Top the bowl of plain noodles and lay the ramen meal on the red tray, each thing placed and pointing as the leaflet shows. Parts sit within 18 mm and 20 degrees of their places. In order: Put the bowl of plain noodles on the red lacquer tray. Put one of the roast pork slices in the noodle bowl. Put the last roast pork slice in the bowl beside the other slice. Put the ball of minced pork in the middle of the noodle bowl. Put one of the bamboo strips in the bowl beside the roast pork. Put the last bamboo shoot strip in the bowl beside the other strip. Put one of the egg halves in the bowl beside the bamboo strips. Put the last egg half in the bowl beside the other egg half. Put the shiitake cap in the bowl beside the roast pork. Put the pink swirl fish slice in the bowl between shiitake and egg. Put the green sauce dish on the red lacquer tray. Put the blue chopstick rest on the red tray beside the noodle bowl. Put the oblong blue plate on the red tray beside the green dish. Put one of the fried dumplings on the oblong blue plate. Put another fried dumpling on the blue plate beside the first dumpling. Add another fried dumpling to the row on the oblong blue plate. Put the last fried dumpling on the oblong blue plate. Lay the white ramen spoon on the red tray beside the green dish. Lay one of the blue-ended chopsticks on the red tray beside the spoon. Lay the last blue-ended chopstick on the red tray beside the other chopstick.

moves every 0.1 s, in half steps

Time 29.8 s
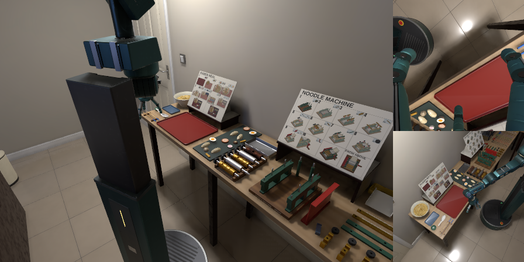C530 R414661594500600500550500587148t500416653i573542653m427542653e434588546

hold
R500494500
R500482500e500482500
R500466500e500466500
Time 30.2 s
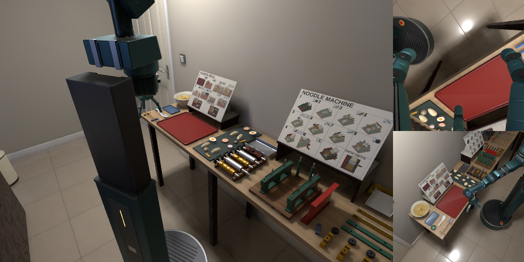C530 R414658594500600500550500587148t500416653i573542653m427542653e434587546

R499452498e500454500
R499448498e500450500
R500448500e500450500
R502454499e500454500
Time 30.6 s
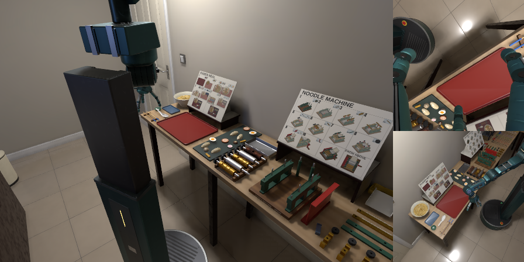C530 R414647594500600500550500587148t500416653i573542653m427542653e434576546

R502456499e500454500
R499462498e500460500
R499474498e499472498
hold
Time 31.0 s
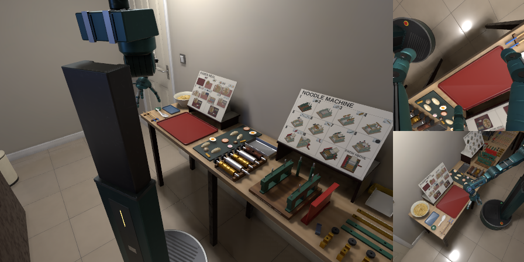C530 R414640594500600500550500587148t500416653i573542653m427542653e434568546

hold
hold
hold
hold
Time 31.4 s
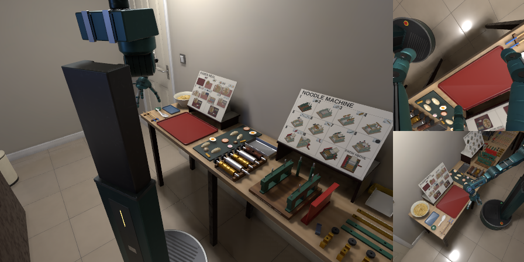C530 R414640594500600500550500587148t500416653i573542653m427542653e434568546

B500500502
B500500508
B501500518
B501500530
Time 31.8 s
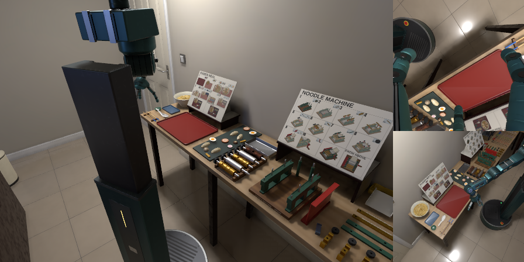C530 R409640593500600500547500588148t500416653i573542653m427542653e431568546

R496500501 B501500541
B502500550
B502500558
B502500566
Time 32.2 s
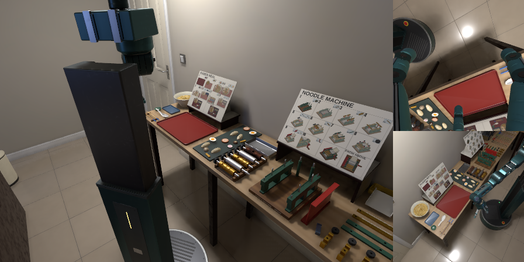C530 R390640589500600500535500594148t500416653i573542653m427542653e417568544

R499500498 B503500572
B503500576
B503500578
B503500580
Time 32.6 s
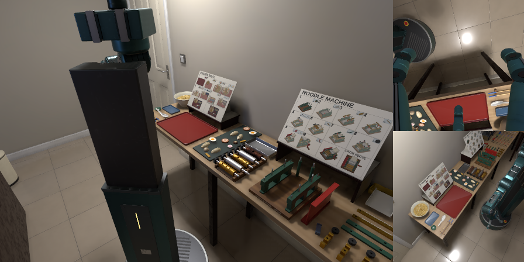C530 R360640575500600500513500599148t500416653i573542653m427542653e396568538

B503500580
B503500579
B503500575
R500498500 B502500571
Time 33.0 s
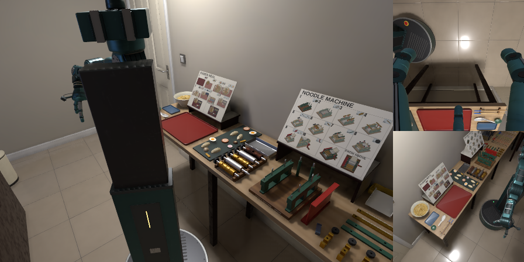C530 R330640552500600500487500599148t500416653i573542653m427542653e377568527

B502500564
B502500556
B502500548
B501500538
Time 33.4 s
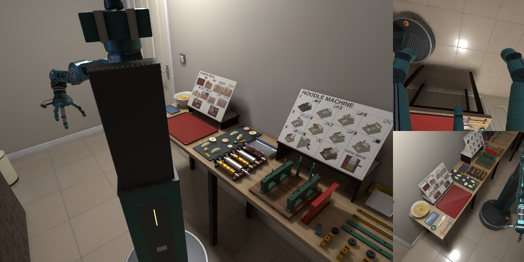C530 R314640534500600500471500596148t500416653i573542653m427542653e364568516

R503500503 B501500528
B501500517
R503500503
B506500499
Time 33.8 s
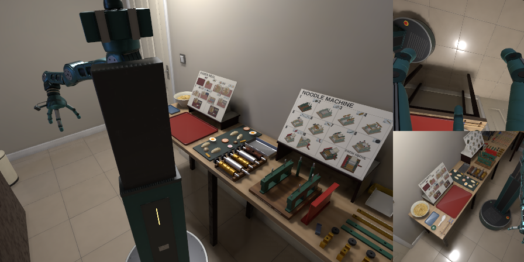C530 R311640529500600500467500594148t500416653i573542653m427542653e360568512

B514500496
B524500496
B534500495
B543500493
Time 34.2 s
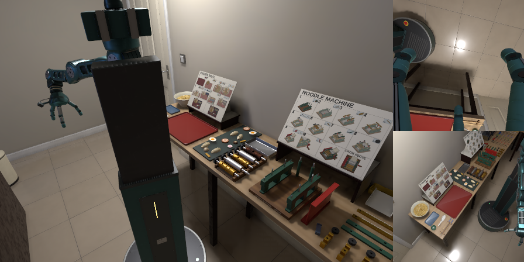C530 R309640541500600500468500595148t500416653i573542653m427542653e358568522

B550500492
B556500491
B561499490
B566499488
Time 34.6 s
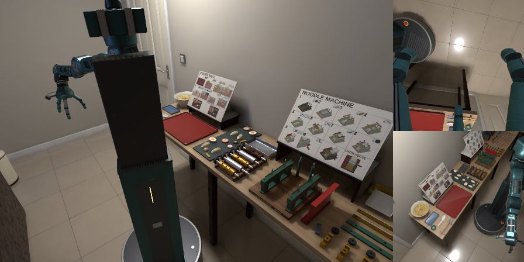C530 R303640569500600500471500596148t500416653i573542653m427542653e352568547

B569499489
B570499490
B569499489
B568499490
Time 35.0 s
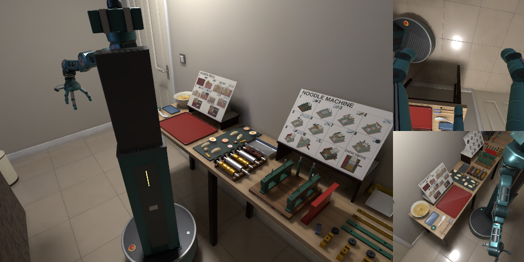C530 R298641603500600500474500597148t500416653i573542653m427542653e346568578

B565500490
B561500491
B555500490
B548500491
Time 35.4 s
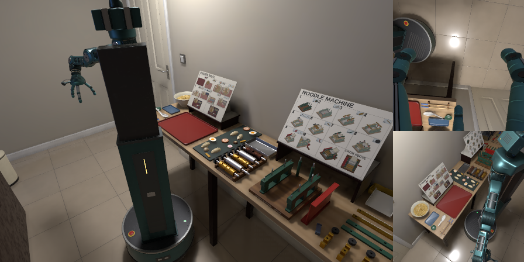C530 R294640630500600500477500597148t500416653i573542653m427542653e342568605

B541500493
B532500494
B523500495
B513500498
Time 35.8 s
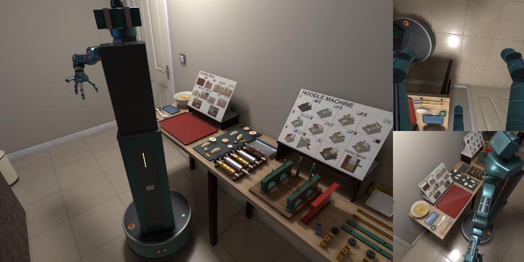C530 R293641645500600499478501598148t500416653i573542653m427542653e340568621

B505500498
B500500490
B499500477
R503498501 B499500463
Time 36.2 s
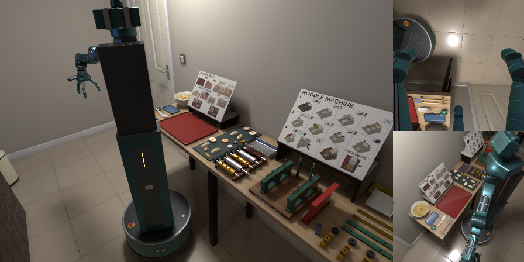C530 R295640648500600500481500598148t500416653i573542653m427542653e342568624

Re499490503 B500500452
R503502508 B500500441
B500500433
R504500501 B500500427
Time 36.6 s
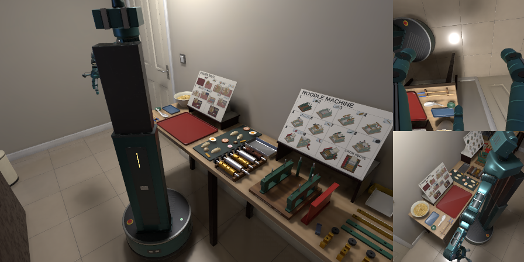C530 R317641669500600500501500600148t500416653i573542653m427542653e355567635

B500500424
B500500423
B500500425
B500500429
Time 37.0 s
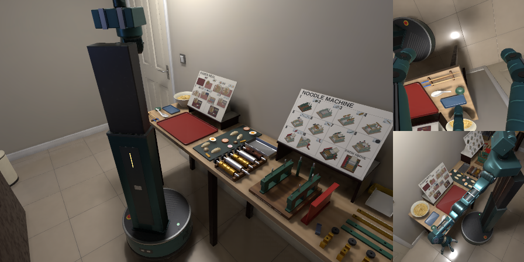C530 R342640685500600500521500598148t500416653i573542653m427542653e375567645

B500500436
R497500499 B500500446
B500500457
B500500468
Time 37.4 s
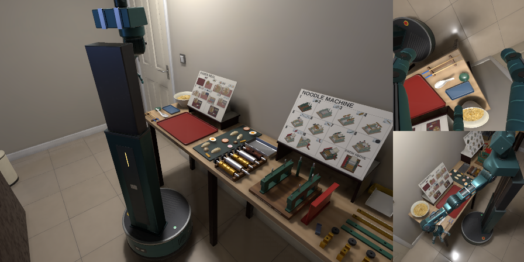C530 R367640694500600500538500593148t500416653i573542653m427542653e391567649

R497500499 B500500481
hold
R496500499
hold
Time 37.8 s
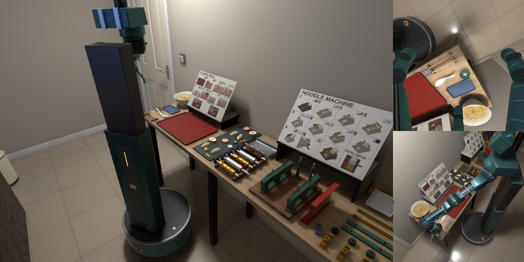C530 R370640695500600500540500592148t500416653i573542653m427542653e395567650

hold
hold
hold
hold
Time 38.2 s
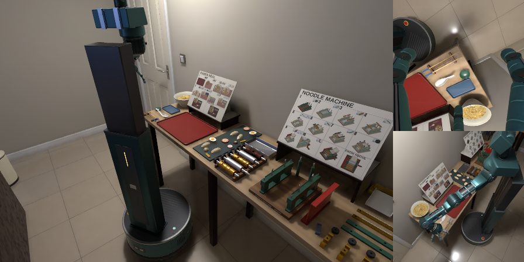C530 R370640695500600500540500592148t500416653i573542653m427542653e394567650

R503502503502500499500
R512512515506502500500e507516495
R528524530515504499500e516538498
R543532542520506497500
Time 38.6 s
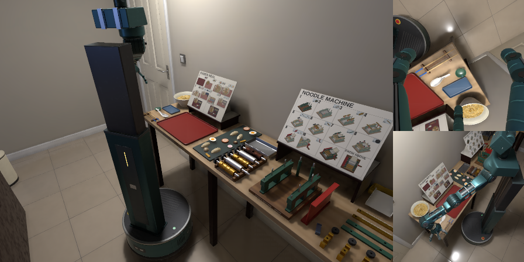C530 R374644700501600507541493591148t500416653i573542653m427542653e396571649

R554534549525506498500
R557534546527506497500
R554528538524506496500
R542520528520506495500
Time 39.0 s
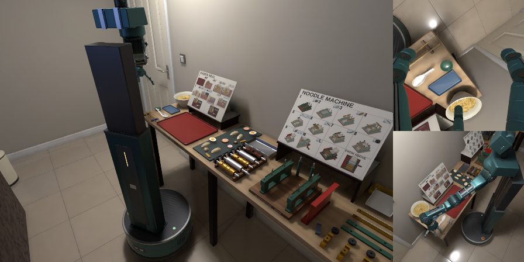C530 R385650709504597524545477586148t500416653i573542653m427542653e402583646

R525510517512504498500
R510504505
R503500501502500499500
hold
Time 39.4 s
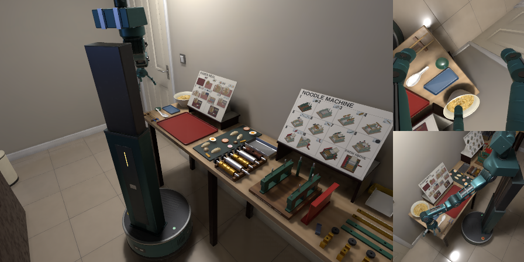C530 R388651711505596527546473585148t500416653i573542653m427542653e404587645

hold
R536518506509502495500t500503500i498499500m502499500
R574534510517502488500t500508500i493496500m507496500
R592542503520502484500t500512500i490494500m510494500
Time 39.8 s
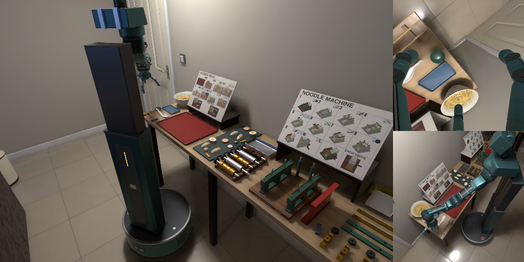C530 R397655712511593535545464582140t500422653i568539653m432539653e407593642

R592542495517502483500t500510500i490494500m510495500
R590546485511502483500t500508500i491495500m509495500
R586546480509502484500t500505500i491495500m509495500
R584546481515502484500t500505500i491495500m509495500
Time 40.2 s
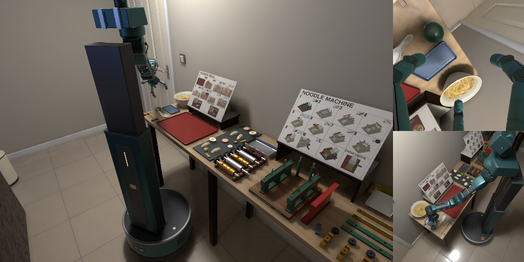C530 R415664710520589542542454578118t500431653i558533653m442533653e414606633

R586548486522504484500t500506500i491495500m509495500
R591546487522504486500t500507500i490494500m509495500
R592540484523504487500t500508500i490494500m510494500
R586532480519502489500t500508500i490494500m510494500
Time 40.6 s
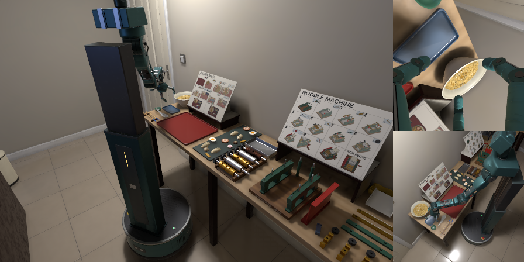C530 R437674706531577556537436567092t500441653i545526653m455526653e420617622

R579526478516502490500t500508500i490494500m510494500
R563516480513502493500t500508500i490494500m510494500
R546508481509502495500t500508500i489494500m511494500
R524502489t500510500i495497500m506497500
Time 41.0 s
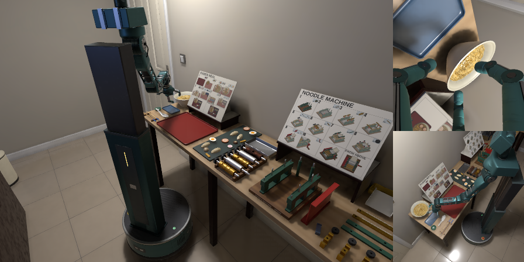C530 R448677703535571561535430562070t500450653i534520653m465520653e424622613

R508500497t500512500i495497500m505497500
Rt500512500m503498500
Rt500502499i495497499m505497499
Rt500509497i486492495m515492495
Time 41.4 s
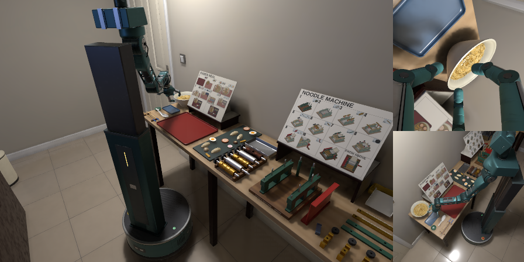C530 R450677702535571562535429561054t500462653i529517653m471517653e425623613

R503502501t500502499i498499499m502499499
R518508508t500510498i492495497m508495497
R534518518t500501501i507504502m493504502
R534536524
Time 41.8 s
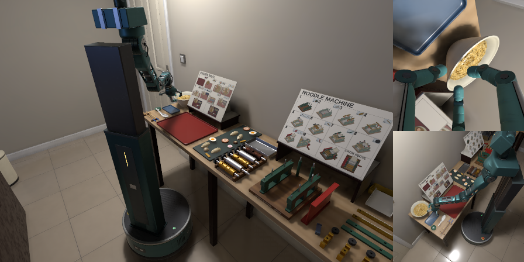C530 R454680705535570562535429561041t500468651i524514651m476514651e426621615

R522550526
R515550524t500499501
R512542521
R508528516
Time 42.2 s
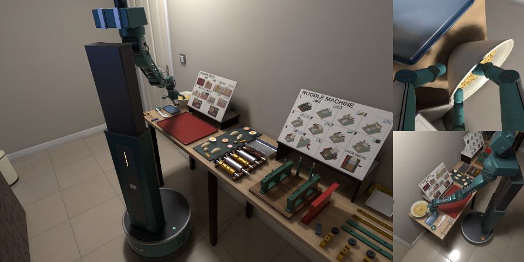C530 R457690710535570562535429561050t500467652i529517652m472516652e429614624

R505518509
R503508503
hold
R500500500
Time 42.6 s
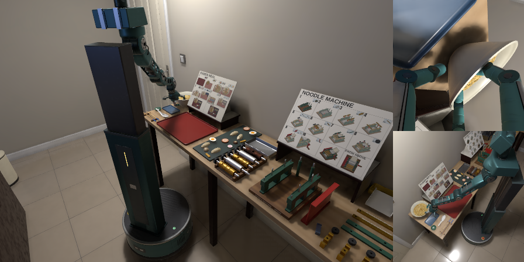C530 R458691711535571562535429561050t500467653i529517652m472516652e431610628

hold
hold
Rt500503500i498499500m502499500
Rt500505500i496498500m504498500
Rt500505500
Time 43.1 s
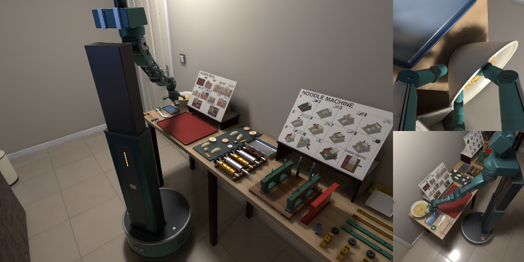C530 R458691711535571561535429561044t500470653i527515652m474515652e431610628

Rt500505500i496498500m504498500
Rt500505500i496498500m504498500
Rt500505500i496498500m504498500
Rt500505500i496498500m504498500
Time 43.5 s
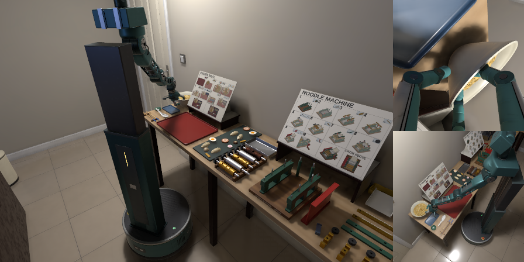C530 R458691711535571561535429561035t500476652i523513652m477513652e431610628

Rt500505500i496498500m504498500
Rt500505500i496498500m504498500
Rt500505500i496498500m504498500
Rt500505500i496497500m504497500
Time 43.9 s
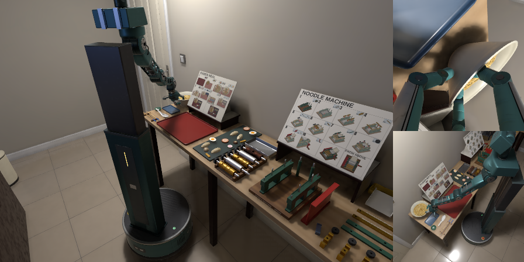C530 R458691711535571562535429561025t500483653i520511653m481511653e431610628

Rt500505500i495497500m505497500
Rt500505500i495497500m505497500
R499502498t500505500i494497500m505497500
Rt500505500i494497499m506497499
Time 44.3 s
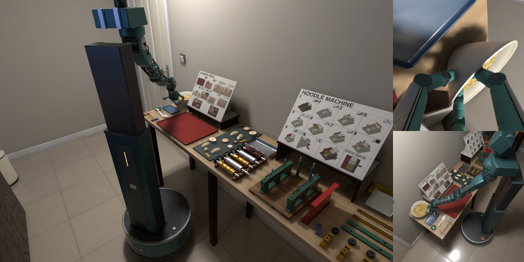C530 R458691711535571562535429561017t500487653i516509654m484509654e431610628

Rt500500499i493496499m507496499
Ri493496499m507496499
Ri493496499m507496499
Ri492496498m508496498
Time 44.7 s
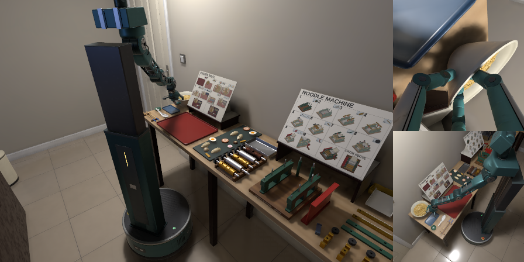C530 R458691711535571562535429561012t500486653i512507654m488507654e431610628

Ri492496498m508496498
Rt500501500i492496498m508495498
Rt500505498i493496496m508495495
Rt500514493i483490488m518489487
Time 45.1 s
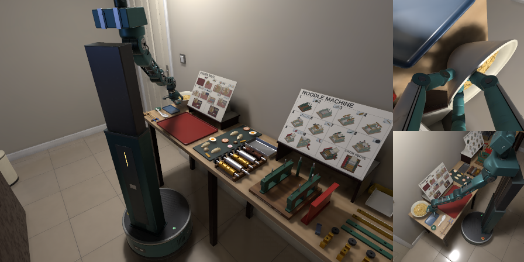C530 R458691711535570562535429561005t500485653i508504653m492505653e431610628

Rt500522487i474485479m527485478
Rt500524486i473484477m528484477
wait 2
R499492498
R499480498
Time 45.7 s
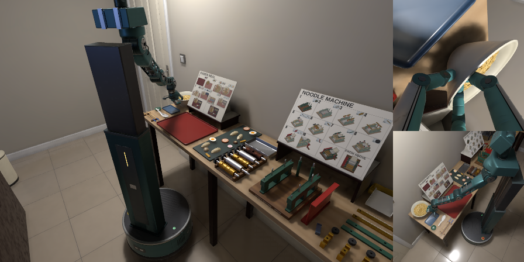C530 R458691711535571561535429562001t500486652i505503651m494503651e431610628

R496466495502498499500m526485478
R492452490504496499500
R478452469505490496500t500524486
R464456453511482494500
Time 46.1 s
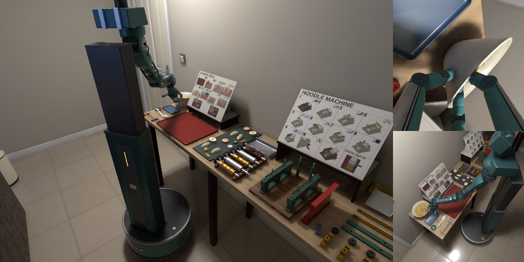C530 R456684708532572562533430564002t500485653i505503651m495503651e429617620

R454466436513476495500
R454476429515474495500
R463486426515474495500
R472494421515474495500
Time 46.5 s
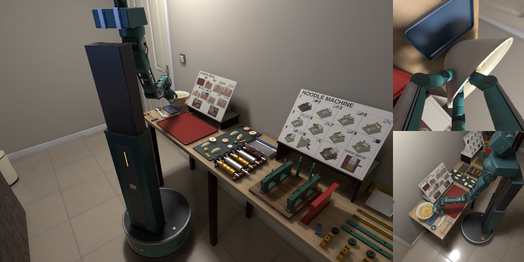C530 R446680693521568570520426565002t500485653i505503651m495503651e424629599

R488496417511474496500
R500496415508476497500
R510494416508480499500
R517494417508482499500
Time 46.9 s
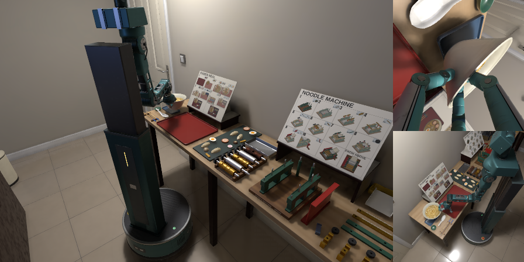C530 R445681675508566575508425565002t500485653i505503651m495503651e421634580

R524496419506484498500
R531498419506486498500
R533498420506490498500
R536496421506492498500
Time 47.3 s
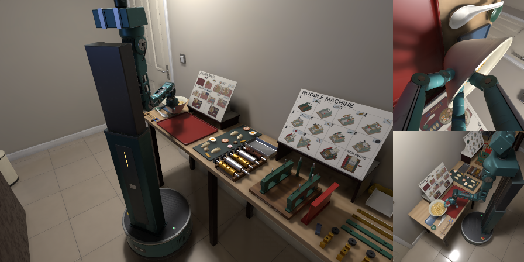C530 R451681658500565576501424565002t500485653i505503651m495503651e417635569

R538496421
R538498421504498501500
R536500421504500501500
R534502424504504501500
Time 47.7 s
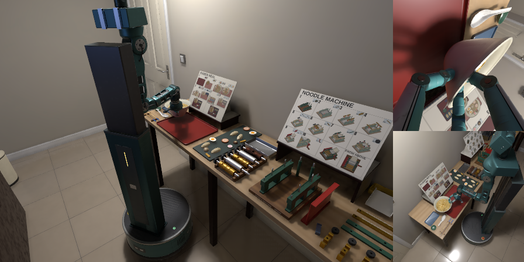C530 R458681643498565576499424565002t500485653i505503651m495503651e412634564

R532506429506508500500
R528510437506510498500
R521520452504510499500
R513526472504508501500
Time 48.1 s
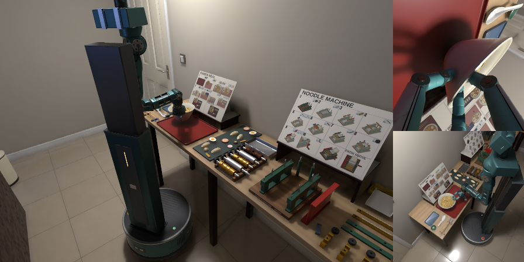C530 R465684628503565576502424565002t500485653i505503651m495503651e406634563

R504524488
R501518496502502499500
R499510498496502499500
R498506501492500501500t500524486i476486480m525485479
